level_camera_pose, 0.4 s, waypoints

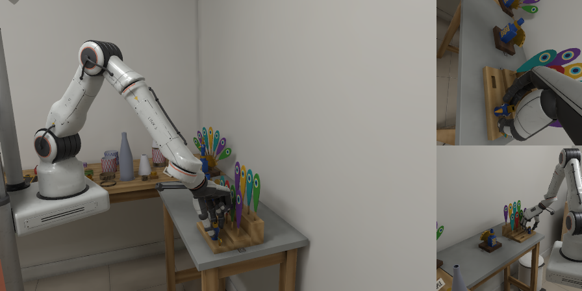R -13 513 955, 24 97 -9, 32 0 95, 39, tips 21 36 177, 33 97 178, 9 97 178, -14 57 94, -31 56 85. Base. Camera 578, 0 23 97, 100 0 0
R497628489524597491532500595039t500500500i500500500m500500500r500500500l500500500 B500500500

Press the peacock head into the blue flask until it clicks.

R497628489524597491532500595040
